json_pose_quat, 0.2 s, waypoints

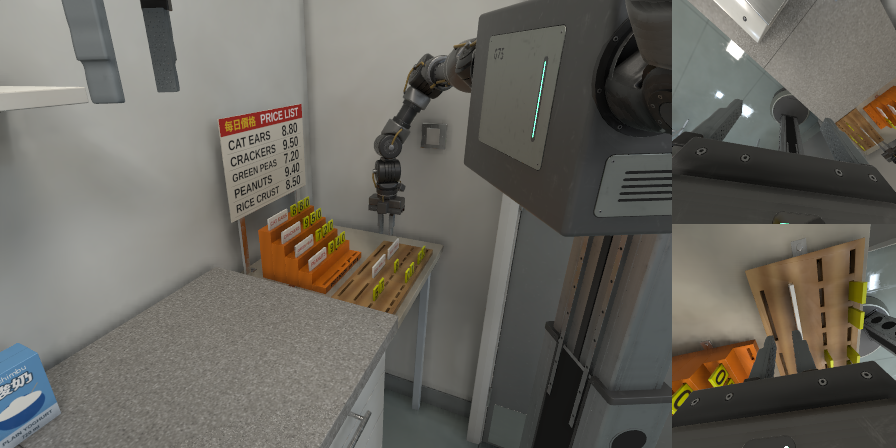R 210 -626 903, 0 0 -100, -87 49 0, 24. L 563 220 1422, 0 0 -100, 0 -100 0, 110. Base. Camera 405 584 1435, -2 -92 -38, -100 3 -2
{"right": {"position": [0.210, -0.626, 0.903], "rotation": [0.000, 0.507, -0.862, -0.001], "gripper": 0.024}, "left": {"position": [0.563, 0.220, 1.422], "rotation": [0.000, -1.000, 0.000, 0.000], "gripper": 0.110}, "base": [0.000, 0.000, 0.000]}

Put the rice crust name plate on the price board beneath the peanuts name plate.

{"right": {"position": [0.187, -0.623, 0.878], "rotation": [-0.002, 0.510, -0.860, 0.000]}}
